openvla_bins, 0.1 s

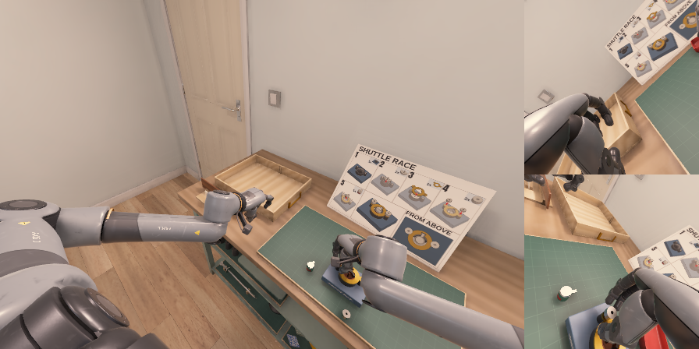R 238 265 601, -1 82 57, 8 -56 82, 30, tips 17 23 124, 26 70 125, 6 70 124, -13 41 66. L -9 131 707, 12 58 81, -64 66 -38, 20, tips 17 -21 108, 26 -72 109, 6 -44 75, -13 -40 66. Camera 1439, 0 -82 -57

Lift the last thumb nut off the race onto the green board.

128 128 128 128 150 143 81 128 128 128 128 128 128 128 128 128 128 128 128 128 128 128 128 128 128 55 128 128 128 128 128 128 128 128 128 128 128 128
